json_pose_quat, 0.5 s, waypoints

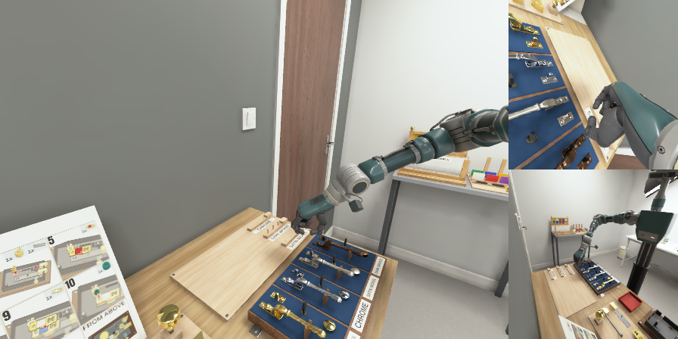R 452 -321 72, 9 -7 -99, 90 44 5, 6, tips 17 32 106, 18 62 107, 6 44 74, -10 40 66, -21 39 59. Base. Camera 302 313 484, 45 -84 -30, -88 -48 1
{"arm": {"position": [0.452, -0.321, 0.072], "rotation": [0.057, 0.531, 0.845, -0.007], "gripper": 0.006, "thumb": [0.017, 0.032, 0.106], "index": [0.018, 0.062, 0.107], "middle": [0.006, 0.044, 0.074], "ring": [-0.010, 0.040, 0.066], "little": [-0.021, 0.039, 0.059]}, "base": [0.000, 0.000, 0.000]}

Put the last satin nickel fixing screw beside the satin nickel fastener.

{"arm": {"position": [0.505, -0.393, 0.073], "rotation": [0.025, 0.718, 0.695, -0.021]}}
